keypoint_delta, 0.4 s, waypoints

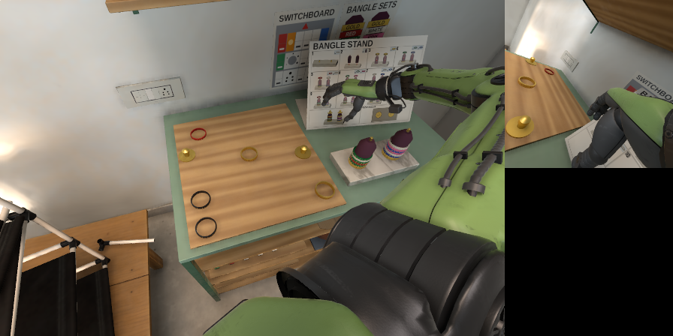R 275 489 605, -26 95 20, -78 -32 53, 74, tips 15 2 125, 21 91 126, 4 91 125, -13 92 122. Base. Head -37 53. Camera 627, 0 80 60, 100 0 0

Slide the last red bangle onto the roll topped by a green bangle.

R338567458478491565534453583i500500500m500500500r500501500 B500500500
